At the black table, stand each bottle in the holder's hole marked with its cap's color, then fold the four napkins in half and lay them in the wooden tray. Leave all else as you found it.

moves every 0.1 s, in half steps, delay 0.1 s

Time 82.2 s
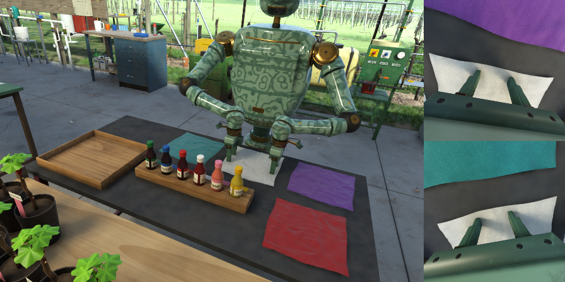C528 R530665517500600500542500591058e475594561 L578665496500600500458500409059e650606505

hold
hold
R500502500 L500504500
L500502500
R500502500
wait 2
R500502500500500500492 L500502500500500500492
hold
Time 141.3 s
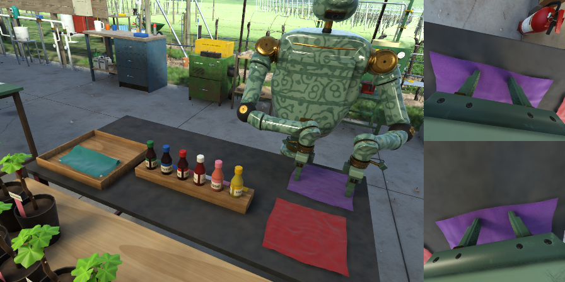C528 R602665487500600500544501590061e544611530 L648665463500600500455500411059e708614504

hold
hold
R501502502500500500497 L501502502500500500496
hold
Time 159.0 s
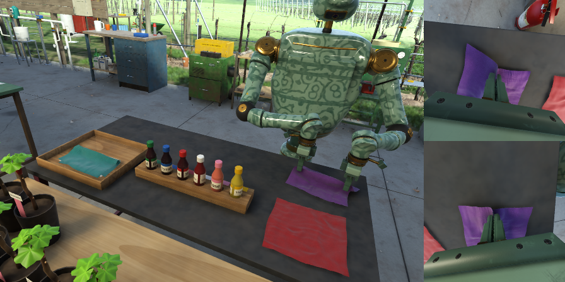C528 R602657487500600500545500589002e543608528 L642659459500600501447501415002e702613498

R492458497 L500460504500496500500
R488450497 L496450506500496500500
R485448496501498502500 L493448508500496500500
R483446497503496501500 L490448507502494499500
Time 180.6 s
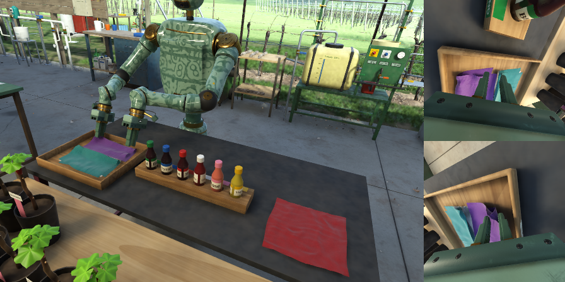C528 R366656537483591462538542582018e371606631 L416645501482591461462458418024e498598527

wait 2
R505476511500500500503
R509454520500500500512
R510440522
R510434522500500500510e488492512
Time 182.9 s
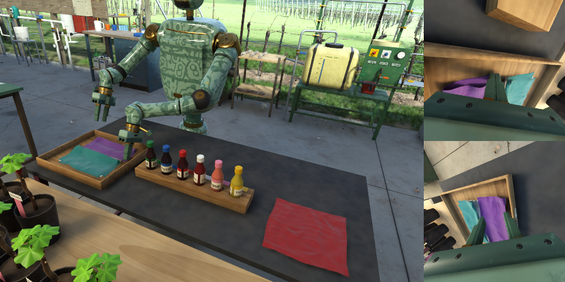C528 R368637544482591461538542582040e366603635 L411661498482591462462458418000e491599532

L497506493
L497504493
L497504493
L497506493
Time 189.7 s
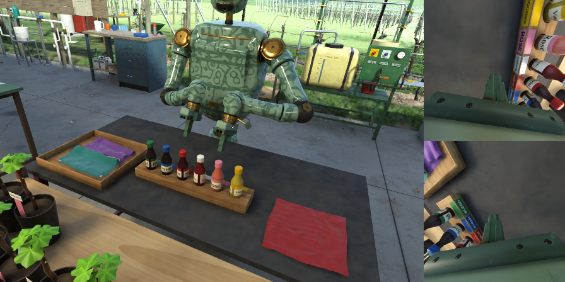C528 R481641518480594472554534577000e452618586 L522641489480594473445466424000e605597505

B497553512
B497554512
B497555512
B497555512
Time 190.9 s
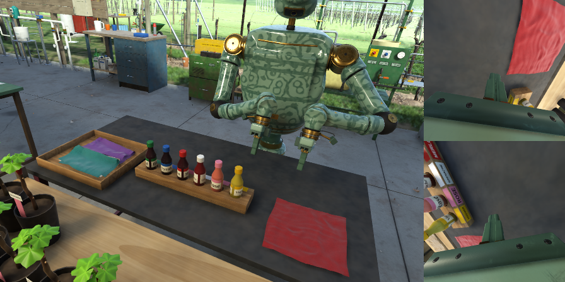C528 R555641486483594470546534582000e519618551 L599641462483594471454466418000e679597487

B498543509
B498540508
B498537508
B498533508
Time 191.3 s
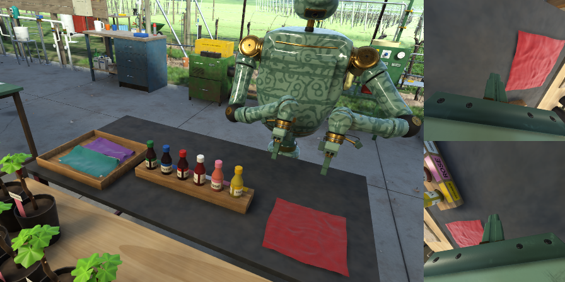C528 R573641480484594470544534583000e533618545 L617641457484594470456466417000e694597484

B498530507
B498527506
B499523505
B499520504
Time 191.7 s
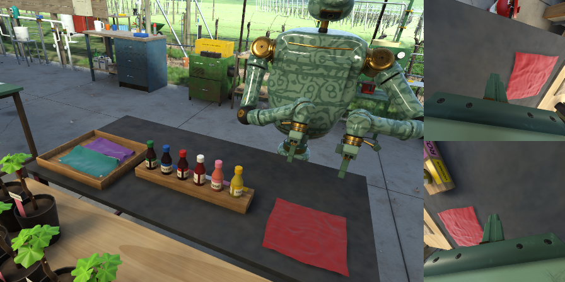C528 R587641476484594470542534584000e546618540 L631641453484594470458466416000e709597483

L498500501 B499516504
B499511503
B500507502
B500504500
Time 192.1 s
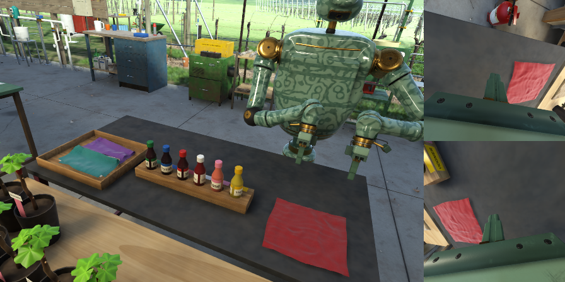C528 R594641474484594470541534584000e553618537 L639641452485594470458466416000e717597482

hold
hold
R488500484 L487500486
R474502464498500501500 L472504469498498501500
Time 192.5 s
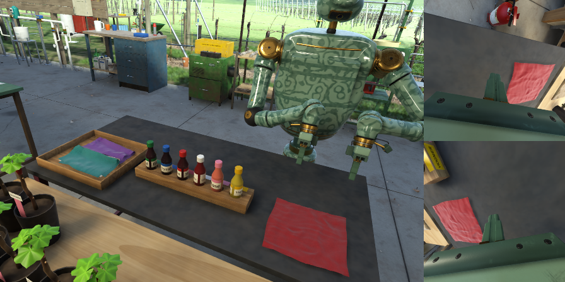C528 R594641473485594470541534584000e554618536 L639641451485594470458466416000e718597481

R463510445498498501500 L460510453
R458518434497498499500 L453518443498498501500
R456524430496498500500 L453524438496498502500
R459530431 L458530438494498501500
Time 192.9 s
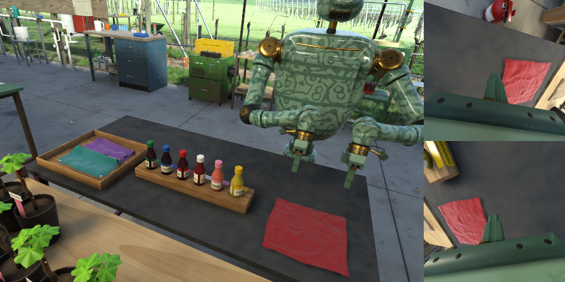C528 R584645458484593468540536584000e546611529 L628645438485594468460465415000e706600477

R462536434496496502500 L465536439
R467542436 L468544442
R474550446 L474548450
R480550458 L482548462
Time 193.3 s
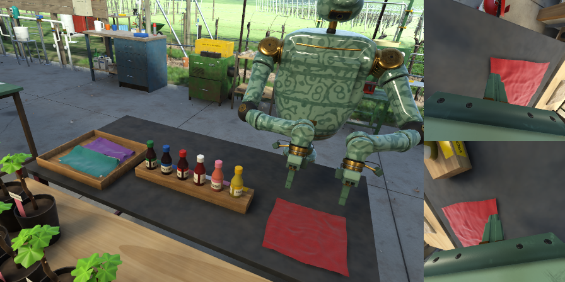C528 R577654444484593467539537584000e545607523 L621655426485593467461464416000e695601475

R486542471 L489540472
R492532484 L493530481
R498524492 L496522491498500501500
R501520497 L499518498
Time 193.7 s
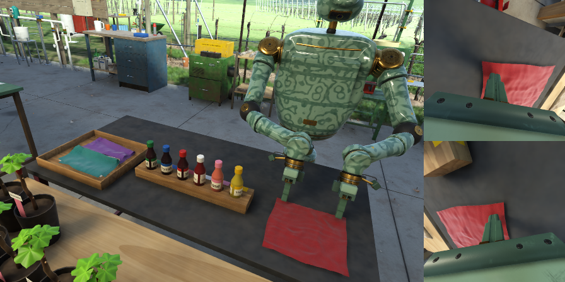C528 R575662440484593466539537584000e547606521 L619662421485593466461463416000e690602475

R500514500 L501514502
R501510502 L501508502
R501506502
hold
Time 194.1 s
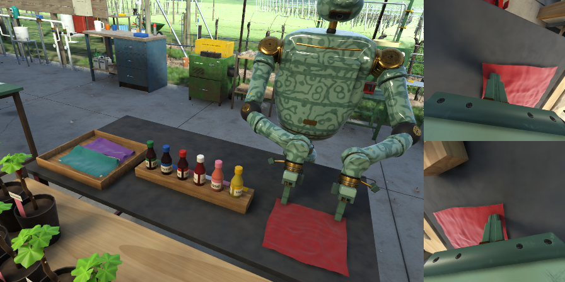C528 R575664440484593466539538584000e547606521 L619664421484593466461463416000e690603475

hold
R503504505 L503504505
R502502510 L502502510
R504502514 L504502514
R507502519 L509502518
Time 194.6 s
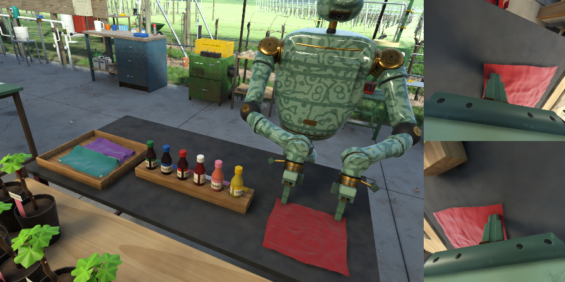C528 R575664440484593466539538584000e547606521 L619664422484593466461462416000e691603475

R509502524 L509502524
R510502526 L510502526
R511502528 L511502528
R512502530 L512502530
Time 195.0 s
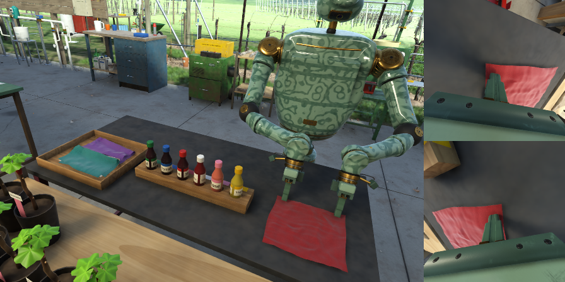C528 R577664446484593466539538584000e546609525 L621664427484593466461462416000e695604478

R511502528 L512502530
R511502528 L513502527
R511502528 L513502527
R511502528 L512502530
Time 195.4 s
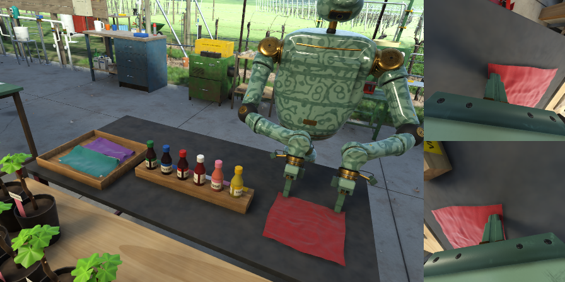C528 R579664450484593466539538584000e545610528 L623664432484593466461462416000e698605479

R512502530 L512502530
R512502530 L511502528
R511500528 L511502528
R511500528 L511502528
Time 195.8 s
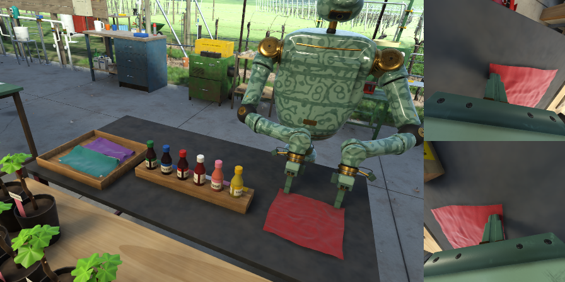C528 R582664457484593466539538584000e545613532 L626664438484593465461462416000e702606482

R511500528e493506514 L512500530
R511500528 L514500529
R510500526 L513502527
R510500526 L510500526
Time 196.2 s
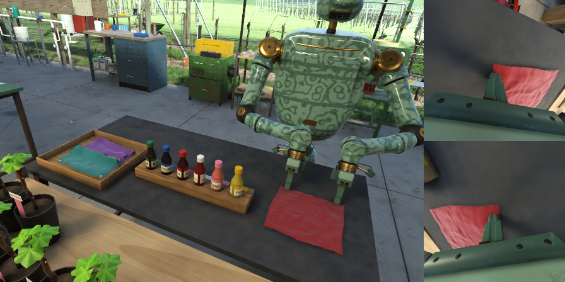C528 R584664462484593466538538584000e544614535 L628664443485593466461462416000e705607484

R510500526 L510498526501500502500
R510500526 L510500526
R509500524 L510500526
R509500524 L510498526
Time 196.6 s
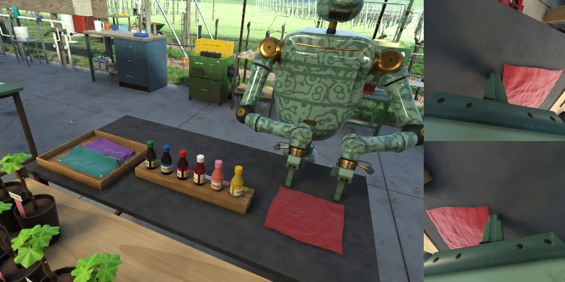C528 R586664468484593466539537584000e545616538 L630664449484593466461462416000e709607487

R510498526 L510500526
R510500526 L510500526
R510500526 L510500526
R510500526 L510500526
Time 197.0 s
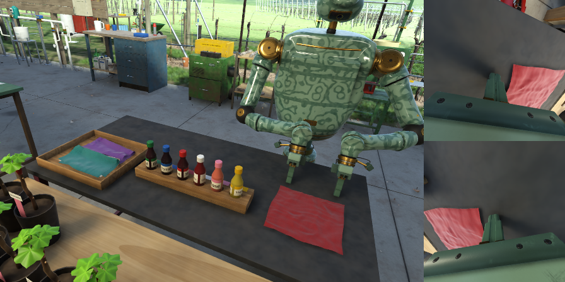C528 R588664473484593466539538584000e545618542 L633664455484593466461462416000e712608489

R510500526 L509498524
R509498524 L509500524
R509498524 L510500526
R509500524 L509498524
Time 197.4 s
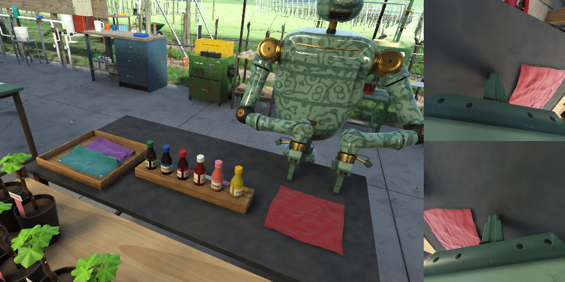C528 R590664479484593466538537584000e545619546 L635664460484593466461462416000e714608492

R508500523 L509500520
R508500516 L508500516
R505500511 L504500514
R504500509 L502500510
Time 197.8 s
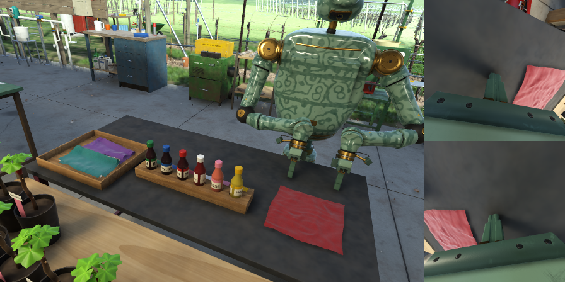C528 R592664483484593466538538584000e546620549 L636664465484593466461462416000e717608494

hold
hold
hold
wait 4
R494482492503502496509e497494488 L496482486504500498509
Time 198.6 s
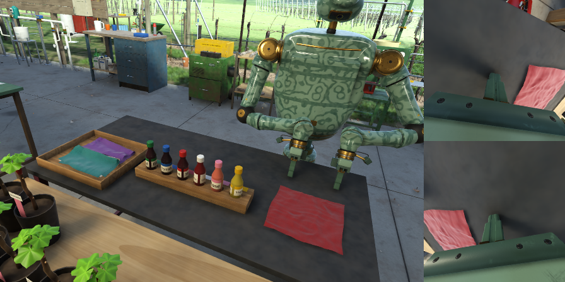C528 R592664484484593466538537584000e546621549 L637664465484593466461462416000e717608494

R487466477508502494525 L488464470509502496525
R478458457513502494500 L478460449514504493500
R471458443517504494512 L472460431516504492512
R465468430518502491500 L468468422517500490500
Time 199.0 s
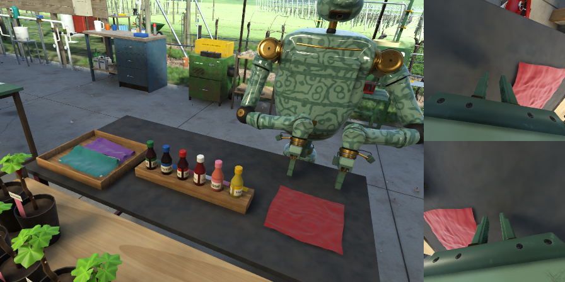C528 R590658479487595471541531586025e547619545 L634658459486595472459469414025e713607488

R461478423518500491512 L466478419517498490512
R461486421516498492500 L463486418516498492500
R461488421516498492511 L466490419516500492511
R461492421516500492500 L466492419516500492500
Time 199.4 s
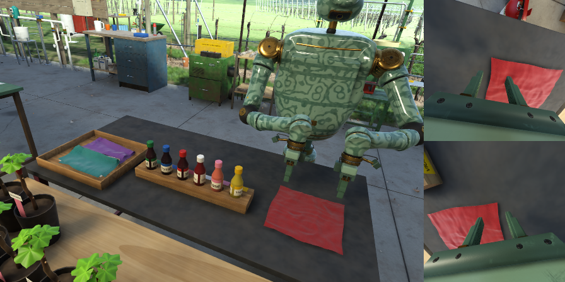C528 R581653460493599487543515589060e548611527 L626653439494599487457485411059e694601474

R461496421514500491500 L465496417514498493500
R462506429510500493500 L469508424510498493500
R467516440507500497500 L471516434506500495500
R475518456504500498500 L479518450503502496500
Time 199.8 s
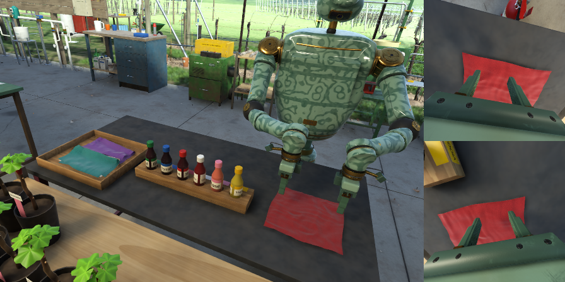C528 R573653446499600497543503590060e550602516 L619653424498600498457497410060e678595468

R482516471502500499500 L488516466501502497500
L497510484
R496502497 L500502496
hold
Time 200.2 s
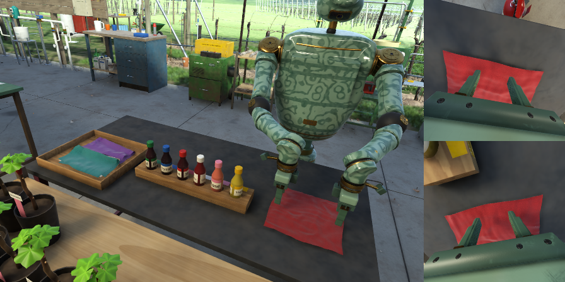C528 R569656438501600500543499590060e553596509 L616656416500600501456501410060e666589467

hold
hold
L500500500
L499510503500498500500
